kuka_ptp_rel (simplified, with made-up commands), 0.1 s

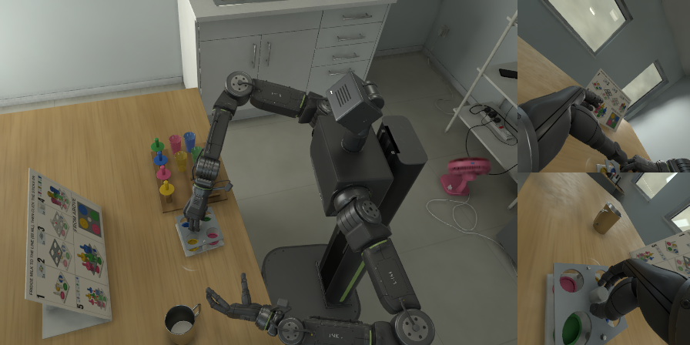R joints 103 20 -117 96 88 -31 19, 515 44 76, 0 -1 -100, 49 87 -1, 30, tips 13 17 105, 20 60 105, 5 60 105, -8 33 53, -18 33 49. L joints -65 72 53 119 10 20 156, 449 335 230, 35 -94 0, -94 -35 0, 81, tips 13 10 103, 18 -89 104, 3 -90 105, -11 -90 102, -24 -88 86. Torso joints 713. Base. Camera 504 797 1260, -14 -62 -77, -99 13 8

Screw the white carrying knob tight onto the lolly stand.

R: PTP_REL {A1 -3.87, A2 -0.57, A3 5.22, A4 -4.57, A5 6.49, A6 -6.80, A7 -16.26}
R: GRIP(25.7)
R: SET_thumb({thumb_x -0.1, thumb_y 3.0, thumb_z 0.0})
R: SET_index({index_x 0.0, index_y -1.8, index_z 0.5})
R: SET_middle({middle_x 0.0, middle_y -2.5, middle_z 0.0})
R: SET_ring({ring_x 0.1, ring_y 0.0, ring_z 1.1})
R: SET_little({little_x -0.3, little_y -0.5, little_z 1.0})
L: PTP_REL {A1 -0.04, A2 -0.05, A3 0.03, A4 -0.03, A5 -0.02, A6 0.09, A7 0.01}
